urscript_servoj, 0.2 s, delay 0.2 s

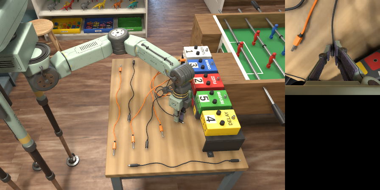R joints -32 94 86 88 -93 -91 -10, 787 -126 19, 4 -4 -100, 71 70 0, 11. Torso joints 610. Base. Camera 583 -745 843, 5 68 -73, 100 -8 0
servoj([-0.5626, 1.6375, 1.4975, 1.5357, -1.6280, -1.5932, -0.1829])
rq_move(232)
set_torso([0.610])
set_base([0.000, 0.000, 0.0000])

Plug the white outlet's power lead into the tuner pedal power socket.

servoj([-0.5602, 1.6585, 1.4700, 1.5285, -1.6467, -1.6214, -0.1904])
rq_move(255)
